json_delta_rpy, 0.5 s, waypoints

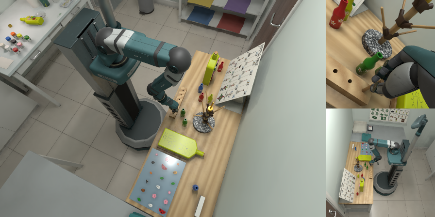R 366 2 99, 1 0 -100, 100 -4 1, 0, tips 15 39 125, 21 55 126, 4 52 126. Base. Camera 550 -421 1163, -21 35 -91, 91 41 -6

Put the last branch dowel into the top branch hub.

{"arm": {"position": {"x": 0.0, "y": 0.0, "z": 30.0}, "rotation": {"roll": -0.2, "pitch": 0.0, "yaw": 0.2}, "thumb": {"thumb_x": 0.0, "thumb_y": 5.0, "thumb_z": -2.0}, "index": {"index_x": -0.2, "index_y": -3.4, "index_z": -0.5}, "middle": {"middle_x": 0.0, "middle_y": -2.9, "middle_z": -1.1}}, "base": {"forward": 0.2, "left": 0.0, "turn_left": 0.0}}
